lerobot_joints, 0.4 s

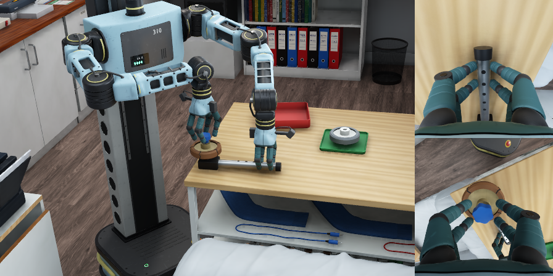R joints 81 18 -84 95 82 -94 -29, 442 -7 901, 0 0 -100, -26 97 0, 39, tips 19 -28 131, 19 28 131, -19 27 131, -19 -28 131. L joints 83 16 -100 54 -89 76 -11, 589 121 808, 0 0 -100, 64 -76 0, 18, tips 19 16 130, 19 -18 131, -19 -17 130, -19 17 130. Torso joints 656. Base. Camera 1891 -964 1769, -74 49 -45, 58 81 -6
{"right_j1.pos": 81.4, "right_j2.pos": 18.0, "right_j3.pos": -84.2, "right_j4.pos": 94.6, "right_j5.pos": 81.9, "right_j6.pos": -93.7, "right_j7.pos": -29.1, "right_grip.pos": 35, "right_thumb_x.pos": 18.7, "right_thumb_y.pos": -27.5, "right_thumb_z.pos": 130.8, "right_index_x.pos": 18.6, "right_index_y.pos": 28.0, "right_index_z.pos": 131.3, "right_middle_x.pos": -18.6, "right_middle_y.pos": 27.1, "right_middle_z.pos": 131.4, "right_ring_x.pos": -18.6, "right_ring_y.pos": -27.8, "right_ring_z.pos": 131.2, "left_j1.pos": 82.5, "left_j2.pos": 15.8, "left_j3.pos": -100.1, "left_j4.pos": 54.2, "left_j5.pos": -88.8, "left_j6.pos": 75.9, "left_j7.pos": -11.0, "left_grip.pos": 16, "left_thumb_x.pos": 18.7, "left_thumb_y.pos": 16.1, "left_thumb_z.pos": 130.1, "left_index_x.pos": 18.6, "left_index_y.pos": -17.7, "left_index_z.pos": 130.7, "left_middle_x.pos": -18.6, "left_middle_y.pos": -16.7, "left_middle_z.pos": 130.4, "left_ring_x.pos": -18.6, "left_ring_y.pos": 17.2, "left_ring_z.pos": 130.4, "t1.pos": 656.2, "forward.pos": 0.0, "left.pos": 0.0, "turn_left.pos": 0.0}

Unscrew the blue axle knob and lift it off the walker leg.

{"right_j1.pos": 79.2, "right_j2.pos": 17.7, "right_j3.pos": -81.8, "right_j4.pos": 94.6, "right_j5.pos": 80.0, "right_j6.pos": -95.6, "right_j7.pos": 28.9, "right_grip.pos": 35, "right_thumb_x.pos": 18.3, "right_thumb_y.pos": -27.2, "right_thumb_z.pos": 131.5, "right_index_x.pos": 18.6, "right_index_y.pos": 27.9, "right_index_z.pos": 131.4, "right_middle_x.pos": -18.6, "right_middle_y.pos": 27.0, "right_middle_z.pos": 131.5, "right_ring_x.pos": -18.6, "right_ring_y.pos": -27.9, "right_ring_z.pos": 131.2, "left_j1.pos": 82.6, "left_j2.pos": 16.0, "left_j3.pos": -100.1, "left_j4.pos": 54.4, "left_j5.pos": -88.8, "left_j6.pos": 75.9, "left_j7.pos": -11.1, "left_grip.pos": 3, "left_thumb_x.pos": 18.6, "left_thumb_y.pos": -1.4, "left_thumb_z.pos": 122.5, "left_index_x.pos": 18.6, "left_index_y.pos": 12.2, "left_index_z.pos": 114.7, "left_middle_x.pos": -18.6, "left_middle_y.pos": 10.2, "left_middle_z.pos": 116.5, "left_ring_x.pos": -18.6, "left_ring_y.pos": -10.8, "left_ring_z.pos": 116.4, "t1.pos": 656.7, "forward.pos": 0.0, "left.pos": -0.1, "turn_left.pos": 0.0}
